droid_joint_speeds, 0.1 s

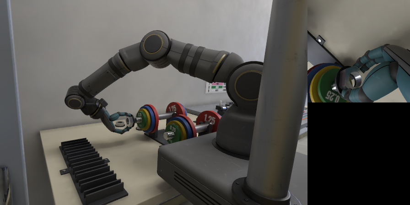R joints -26 65 18 64 -54 96 -35, 464 120 95, 1 -100 0, 0 0 -100, 36, tips 13 14 105, 20 63 105, 6 63 105. Torso joints 576. Base. Camera -156 437 301, 80 -57 -18, -57 -82 4

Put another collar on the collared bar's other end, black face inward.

[0.10, -0.12, -0.01, 0.28, -0.04, -0.14, -0.07, 0.73, 0.000, 0.000, 0.000, 0.000, 0.000, 0.000, 0.000, 0.000, 0.000, 0.000, 0.000, 0.000, 0.00]
